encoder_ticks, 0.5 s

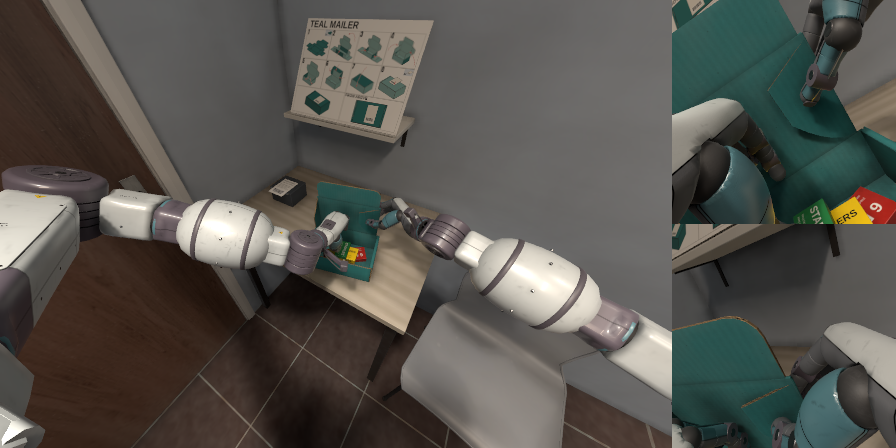R joints 80 40 -73 107 31 -33 97, 742 78 935, 5 78 -62, 100 0 9, 3, tips 23 51 148, 29 72 152, 6 75 151. L joints 100 55 -108 122 -6 -63 101, 706 164 867, 46 -4 -89, -88 6 -47, 32, tips 21 -22 153, 22 -93 155, 9 -54 93. Torso joints 463. Base. Head 18 44. Camera 202 25 1426, 69 22 -69, 30 -95 0
2955,2498,1219,3269,2400,1670,3149,3,23,51,148,29,72,152,6,75,151,3183,2674,818,3439,1979,1332,3200,32,21,-22,153,22,-93,155,9,-54,93,463,0,0,2048,2248,2546

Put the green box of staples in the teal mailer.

2957,2498,1218,3267,2402,1671,3148,0,22,59,147,29,57,148,6,67,151,3174,2671,816,3430,1962,1334,3207,35,21,-19,153,21,-94,155,9,-54,93,462,0,0,2048,2248,2546
